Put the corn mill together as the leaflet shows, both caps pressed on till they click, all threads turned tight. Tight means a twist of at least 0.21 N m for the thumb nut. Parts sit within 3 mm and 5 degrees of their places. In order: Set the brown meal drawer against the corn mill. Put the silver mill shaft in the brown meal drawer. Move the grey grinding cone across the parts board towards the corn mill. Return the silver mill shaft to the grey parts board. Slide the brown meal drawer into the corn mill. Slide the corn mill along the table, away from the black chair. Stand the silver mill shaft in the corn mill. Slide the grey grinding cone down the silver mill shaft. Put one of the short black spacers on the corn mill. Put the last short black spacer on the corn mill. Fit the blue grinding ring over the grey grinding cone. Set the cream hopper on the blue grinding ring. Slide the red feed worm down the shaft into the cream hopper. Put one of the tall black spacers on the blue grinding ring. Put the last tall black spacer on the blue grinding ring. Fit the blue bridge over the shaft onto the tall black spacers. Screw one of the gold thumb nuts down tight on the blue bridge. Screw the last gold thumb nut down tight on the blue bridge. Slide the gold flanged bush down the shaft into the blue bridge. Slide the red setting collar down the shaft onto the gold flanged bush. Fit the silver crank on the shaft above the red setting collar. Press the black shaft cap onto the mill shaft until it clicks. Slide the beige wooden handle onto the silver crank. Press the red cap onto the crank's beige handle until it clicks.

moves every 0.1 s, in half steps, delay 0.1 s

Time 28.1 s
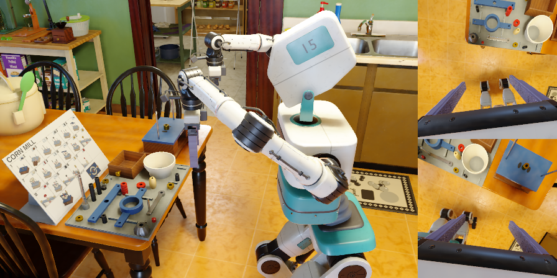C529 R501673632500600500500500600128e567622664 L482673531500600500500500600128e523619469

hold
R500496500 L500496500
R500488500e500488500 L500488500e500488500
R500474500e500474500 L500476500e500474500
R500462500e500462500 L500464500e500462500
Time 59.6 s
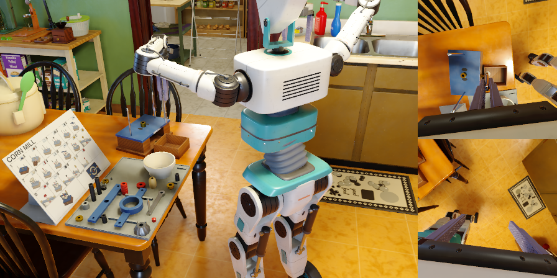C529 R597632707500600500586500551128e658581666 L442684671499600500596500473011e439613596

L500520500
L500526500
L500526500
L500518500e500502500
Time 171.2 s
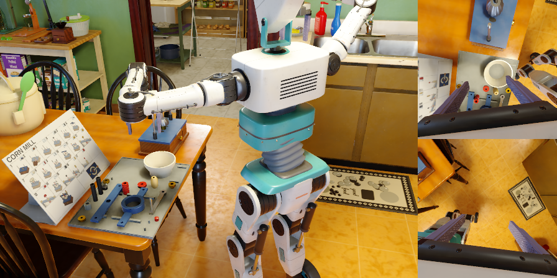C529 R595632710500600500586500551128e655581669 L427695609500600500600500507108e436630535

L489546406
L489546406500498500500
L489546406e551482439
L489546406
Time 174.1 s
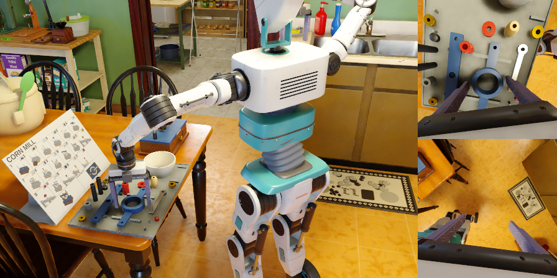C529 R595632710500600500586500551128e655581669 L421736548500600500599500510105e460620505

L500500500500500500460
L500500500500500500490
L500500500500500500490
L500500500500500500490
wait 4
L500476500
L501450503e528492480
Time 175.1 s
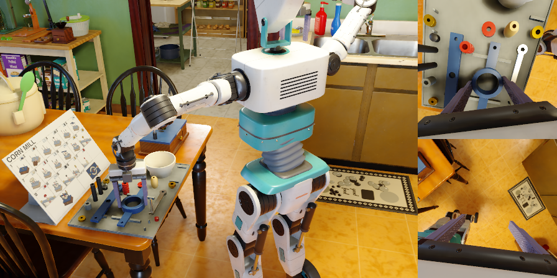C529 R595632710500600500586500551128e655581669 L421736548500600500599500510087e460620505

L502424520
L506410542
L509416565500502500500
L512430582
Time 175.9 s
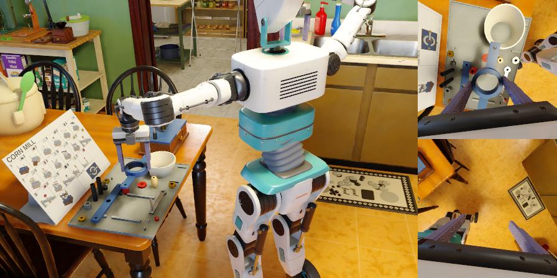C529 R595632710500600500586500551128e655581669 L424708570500600499600500510087e458620507

L514436589
L513434591502502501500
L514436589
L515436591
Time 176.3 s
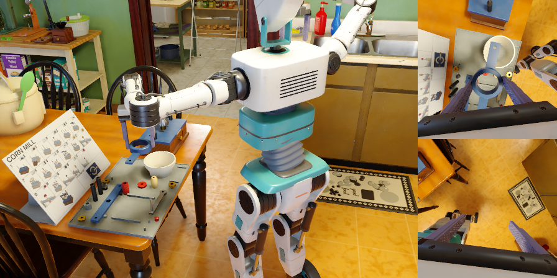C529 R595632710500600500586500551128e655580669 L427695590500600499600500509087e447625518

L515436591
L515438591
L516444594
L514452598
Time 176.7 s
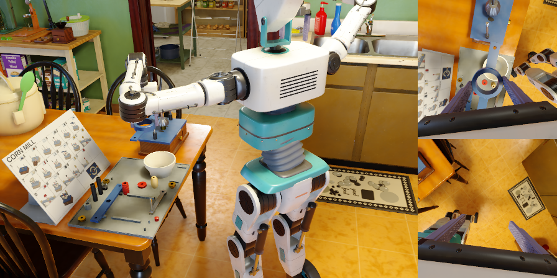C529 R595632710500600500586500551128e655580669 L429683607500600500600500509087e435628536

L515460600502502501500
L516466603
L518474604
Re498500499 L519482606e501484603
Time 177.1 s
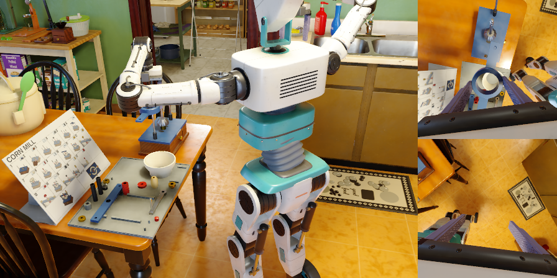C529 R595632710500600500586500551128e655580669 L433673631500600500600500508087e429630560

L519492606e510476598
L516496608502502501500e517470597
L515498605e523476593
L513498595e526484581
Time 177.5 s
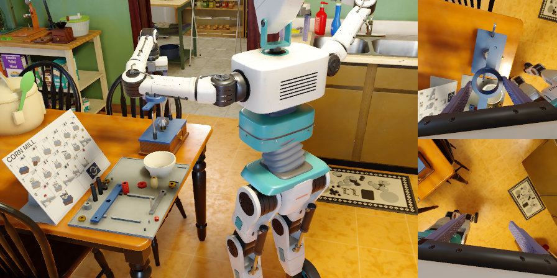C529 R595633710500600500586500551128e655581669 L436672652500600499600500508087e431626583

L510508568e521496557
L506512542e514502537
L503508519e506502516
Le501500503
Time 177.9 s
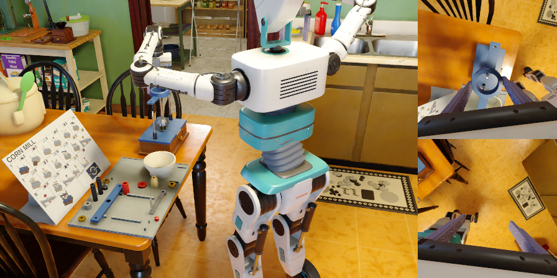C529 R595632711500600500586500551128e655581669 L438674670500600500600500507087e435624598

hold
hold
L500494500
hold
L500504500
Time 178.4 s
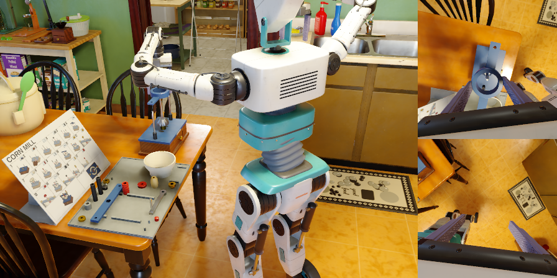C529 R595632710500600500586500551128e655580669 L438674671500600500600500507087e436624598

L500524500
L501538498
L501536498
L500524500
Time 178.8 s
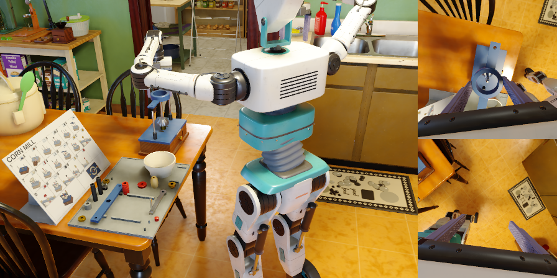C529 R595632710500600500586500551128e655580669 L438680671500600500600500507087e435627597

L502516501
L503510499
L501502498
hold
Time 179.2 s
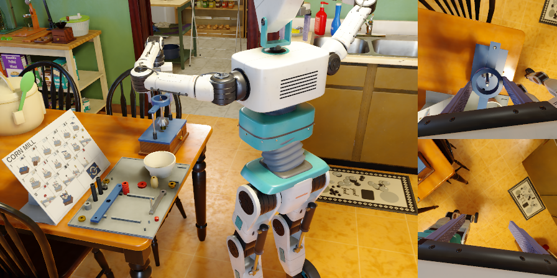C529 R595632711500600500586500551128e655580669 L438685671500600500600500507087e435629597

hold
hold
L500518500
L500544500
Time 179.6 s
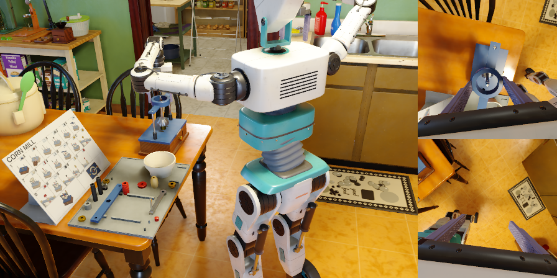C529 R595632710500600500586500551128e655580669 L438685671500600500600500507087e435630597

L501562498e499522497
L500564500e500524496
L500554500e501522498
L501542498e501516503
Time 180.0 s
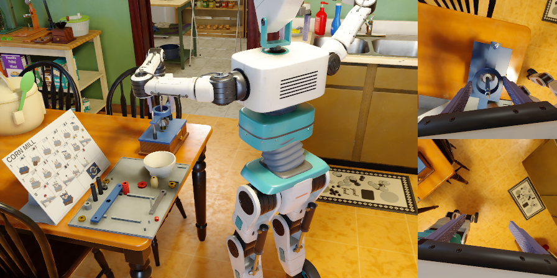C529 R595632711500600500586500551128e655581669 L438700671500600500600500507087e435635596

L501532498e501514503
L500526500e501512498
L500524500e501508498
L503522499
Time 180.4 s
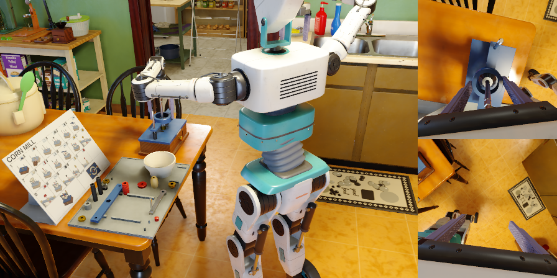C529 R595632710500600500586500551128e655581669 L438707671500600500600500507087e435638596

L503510499
hold
L500496500
hold
L500500500500500500516
hold
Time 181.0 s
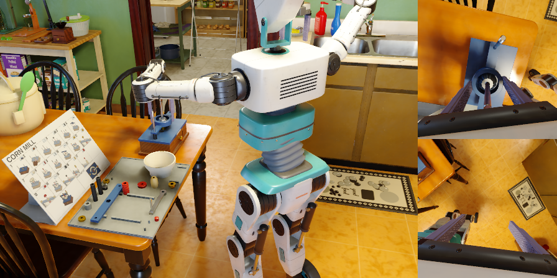C529 R595632710500600500586500551128e655581669 L438710671500600500600500507087e435640596

hold
hold
hold
hold
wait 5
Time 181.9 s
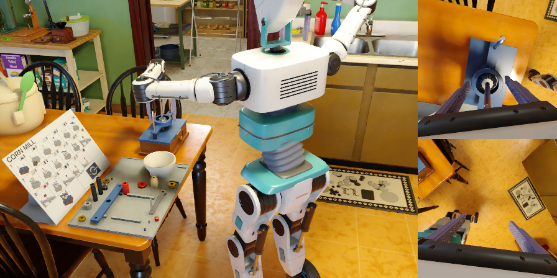C529 R595632710500600500586500551128e655581669 L438710671500600500600500507103e435640596

hold
L501478498
L500452500
L500426500
L500414500
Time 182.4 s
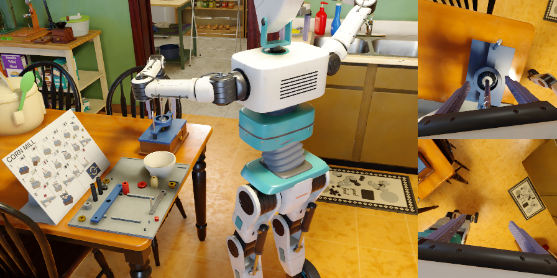C529 R595632710500600500586500551128e655581669 L438703671500600500600500507103e435638596

L498406499
L501406498e500456509
Re500496500 L501408494498502499500e502454505
L505418483498502499460
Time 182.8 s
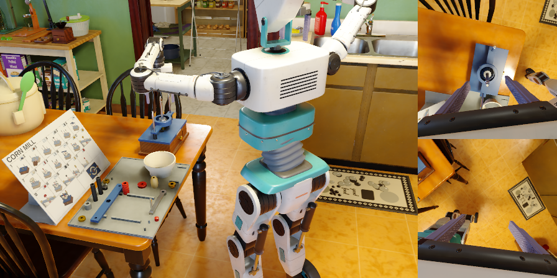C529 R595632710500600500586500551128e655580669 L438683671500600500600500507103e435630596

L513452449498506499460
L522488416500512500460
L524514399500514500500
L526526400498514499460
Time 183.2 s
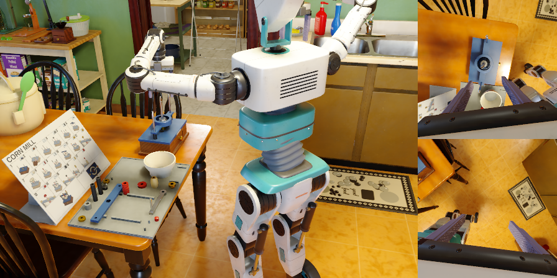C529 R595632710500600500586500551128e655580669 L442675658500600501600500501073e432626588

L527534403498514499461
L526542405499512497500
L523554412499510497500
L522566420496512498500
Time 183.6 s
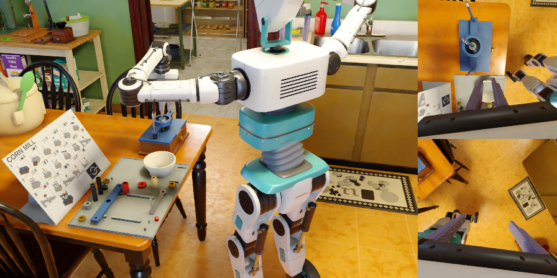C529 R595632710500600500586500551128e655580669 L447683637500600501600501491024e429630567

L521574426496512498500
L520578430498510499500
L519580432501508498500
L519578432501508498500
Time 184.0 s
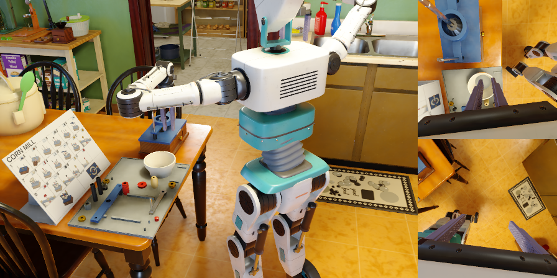C529 R595632710500600500586500551128e655580669 L452699621500600500599500483024e431633551

L517574436500508500500
L515568441500508500500
L512552453498506499500
L509534469498504499500
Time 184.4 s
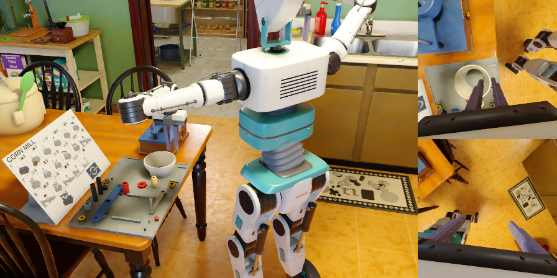C529 R595632710500600500586500551128e655580669 L456715608500600500597500478024e435633538

L505518485500502500500
hold
hold
hold
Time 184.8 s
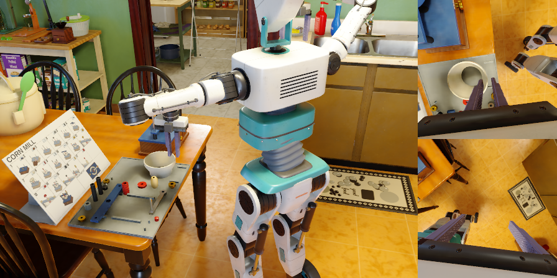C529 R595632710500600500586500551128e655580669 L456718605500600500597500476024e436632535

hold
L499516502
L497534501
L498542499
L500540500
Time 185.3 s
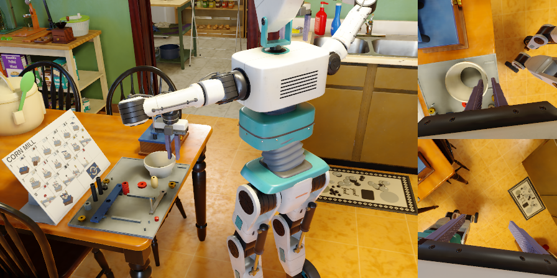C529 R595632710500600500586500551128e655580669 L456723605500600500597500476024e436633536

L500532500
L500522500
hold
L500502500
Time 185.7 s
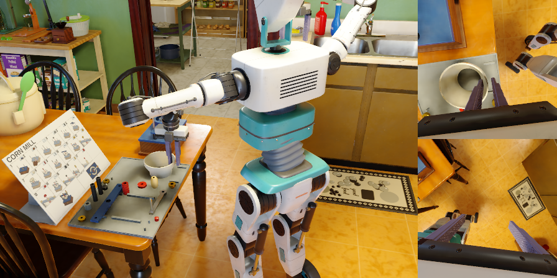C529 R595632710500600500586500551128e655580669 L456729605500600500597500476024e435635538

hold
L500500500500500500476
hold
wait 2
L500500500
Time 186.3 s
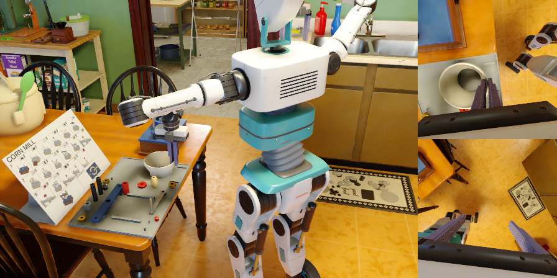C529 R595632710500600500586500551128e655580669 L456729605500600500597500476006e435635538

hold
hold
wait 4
L500478500
L499452502
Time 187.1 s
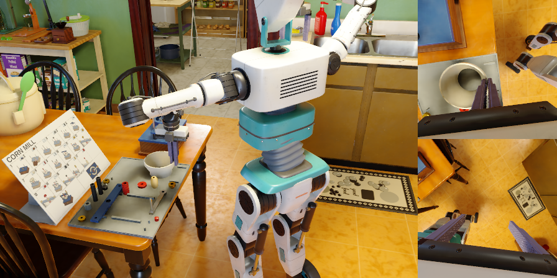C529 R595632710500600500586500551128e655580669 L456729605500600500597500476006e435635538

L500428511
L500410520
L499402528
L499400532
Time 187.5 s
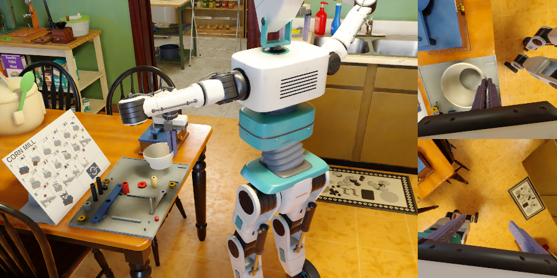C529 R595632710500600500586500551128e655580669 L456714607501600500597499477006e435633536

L499400532500502500500
Re498500499 L499400532e486486537
Re501508503 L498400534e485480544
L498400534501502503500
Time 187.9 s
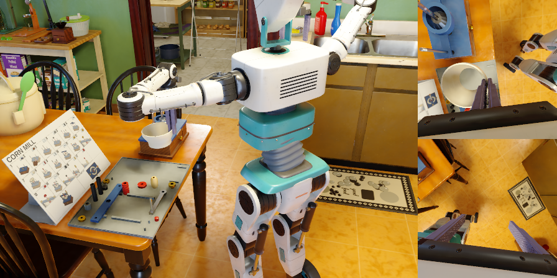C529 R595632710500600500586500551128e655580669 L456693614501600500597499476006e433631542

L499404541
L498410549
L499426567
L498444584e497468592
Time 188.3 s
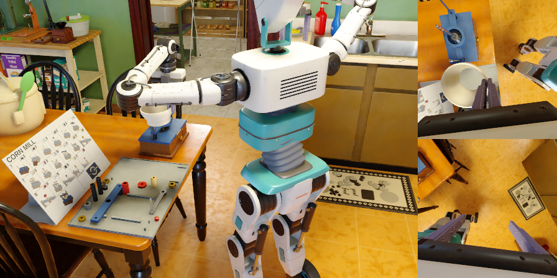C529 R595632710500600500586500551128e655581669 L455672622500600500597499475006e430626556

L497460597502502501500e505454589
L497470601e512454588
L496484603503502503500e516468588
L497500601503502503500e521470581
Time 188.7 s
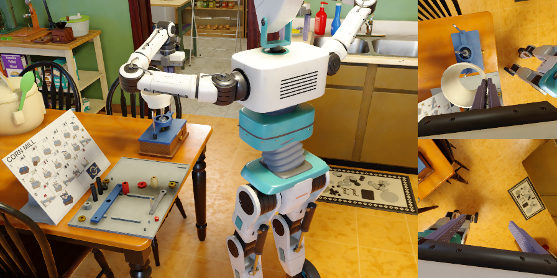C529 R595632710500600500586500551128e655581669 L455662642501600499597499474006e430618576

L497534586e519486563
L496564568e511510544
L497584547e504532530
L497588531502502501500e501534518
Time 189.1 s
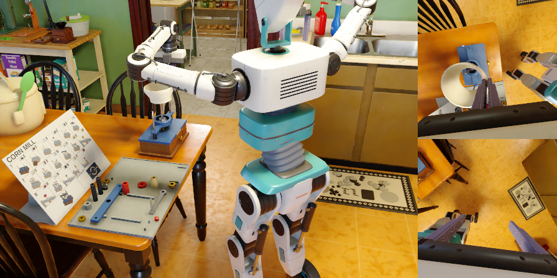C529 R595632710500600500586500551128e655581669 L454668661500600499596499473006e434616591

L498572519
L498548510
L499522506
L500508500
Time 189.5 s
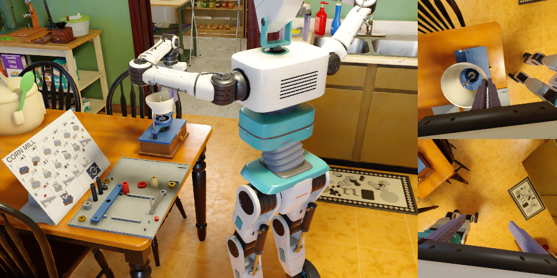C529 R595632710500600500586500551128e655581669 L454683666501600500596499472006e434622594

L500500500
hold
L500500500501500503500
L498510499503500508500
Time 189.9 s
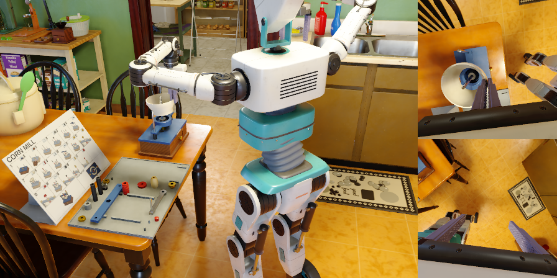C529 R595632710500600500586500551128e655581669 L454684666500600500596500472006e434622594

L498522499503500512500
L499534497502500510500
L501540498502500505500
L500534500
